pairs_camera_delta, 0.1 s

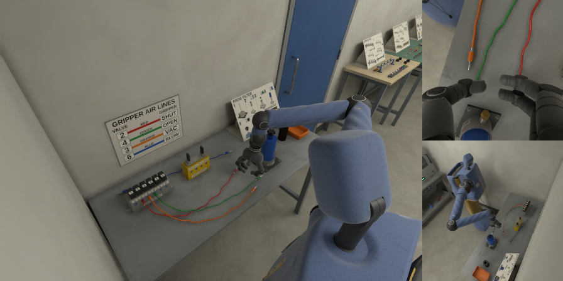R 210 177 1369, -7 73 68, -87 -38 32, 22, tips 0 -23 158, 15 21 160, -15 22 160. Base. Camera 1098, -1 -77 -64

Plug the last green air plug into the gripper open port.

position x=+53 y=-6 z=+19 rotation rx=-1.5 ry=+8.3 rz=+3.3 grip=-1 index index_x=+0 index_y=+1 index_z=+0 middle middle_x=+0 middle_y=+0 middle_z=+0 | base forward=+0 left=+0 turn_left=+0.0
